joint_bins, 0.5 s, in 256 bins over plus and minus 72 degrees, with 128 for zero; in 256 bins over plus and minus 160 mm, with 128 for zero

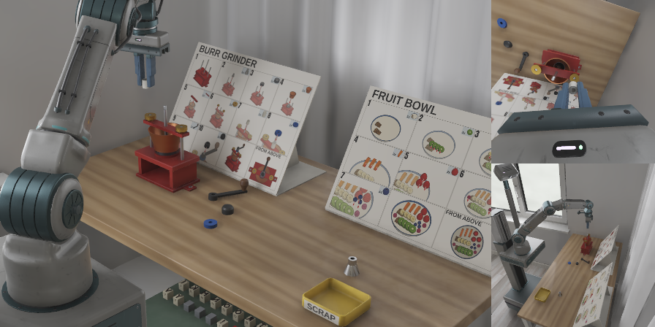R joints -26 44 19 57 -13 80 22, 582 372 249, 0 0 -100, -34 94 0, 16. Torso joints 495. Camera -545 -1069 858, 65 64 -41, 70 -71 1

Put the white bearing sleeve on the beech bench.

114 144 127 124 124 117 158 20 128
